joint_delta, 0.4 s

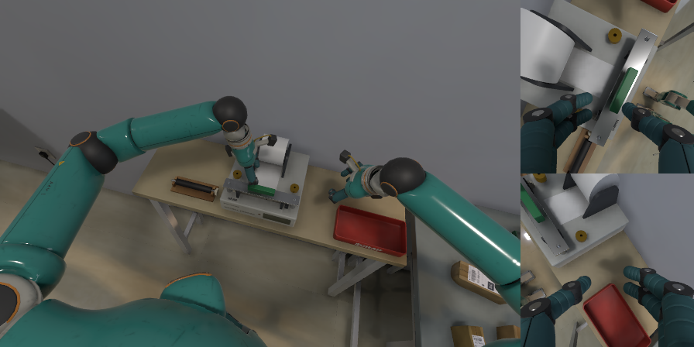R joints 78 78 -59 115 81 -64 86, 522 -214 987, 41 26 -88, 83 -50 24, 40, tips 0 -29 145, 12 28 146, -12 28 147. L joints 84 37 -53 92 78 -91 91, 509 19 956, 10 -21 -97, -92 -40 0, 36, tips 0 27 145, 12 -26 147, -12 -26 146. Torso joints 465. Base. Camera 107 -89 1586, 54 12 -84, 27 -96 4

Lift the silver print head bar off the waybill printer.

R491520505634265369999500t500500500i500500500m500500500 L494482517486550519283499t500500500i500500500m500500500
